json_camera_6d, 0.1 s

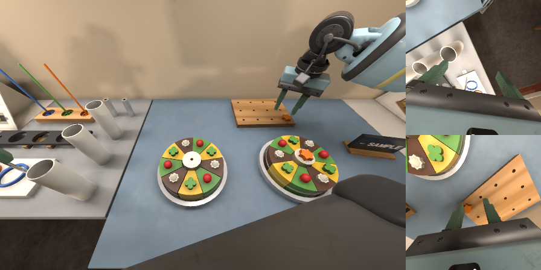R 281 -92 459, -1 64 77, -89 -35 28, 44. L -363 69 188, 1 65 76, -62 60 -51, 110. Base. Head -16 50. Camera 383, 0 -64 -77
{"right": {"position": [0.281, -0.092, 0.459], "rotation": [-0.449, 0.683, -0.576, -0.894, -0.349, 0.282], "gripper": 0.044}, "left": {"position": [-0.363, 0.069, 0.188], "rotation": [0.785, 0.469, -0.405, -0.619, 0.601, -0.505], "gripper": 0.110}, "base": [0.000, 0.000, 0.000], "head": [-0.281, 0.871]}

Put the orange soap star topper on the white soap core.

{"right": {"position": [0.315, -0.093, 0.485], "rotation": [-0.472, 0.674, -0.569, -0.882, -0.367, 0.297], "gripper": 0.044}, "left": {"position": [-0.363, 0.069, 0.188], "rotation": [0.785, 0.469, -0.405, -0.619, 0.600, -0.506], "gripper": 0.110}, "base": [0.000, 0.000, 0.000], "head": [-0.281, 0.871]}
